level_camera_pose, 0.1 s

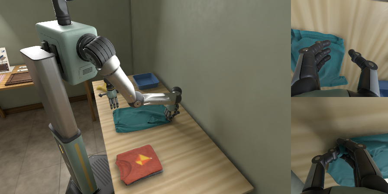R 191 864 964, -11 99 -4, -93 -12 -34, 0, tips 0 -5 142, 23 2 144, 0 13 148, -23 3 145. L -252 809 1062, 4 100 2, -35 0 94, 47, tips 0 33 145, 23 -32 147, 0 -31 147, -23 -31 147. Base. Camera 897, 0 57 82, 100 0 0
R548716491489599496407488466000t500500500i500500500m500500500r500500500 L437702516504600502465500594047t500500500i500500500m500500500r500500500 B500500500

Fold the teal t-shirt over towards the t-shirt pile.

R548716491491600497406491466002t500494502i500508502m500497498r500507502 L437702515504600502465500594047
